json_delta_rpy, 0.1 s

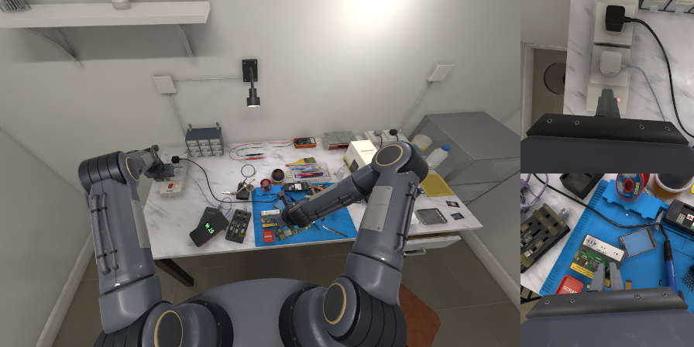R 449 -129 37, 43 23 -87, 50 -86 3, 9. L 683 374 88, 34 4 -94, 0 -100 -4, 0. Base. Head -6 50. Camera 51 -8 828, 64 -7 -77, -10 -99 0

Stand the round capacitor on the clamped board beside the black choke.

{"right": {"grip": 0.06}}
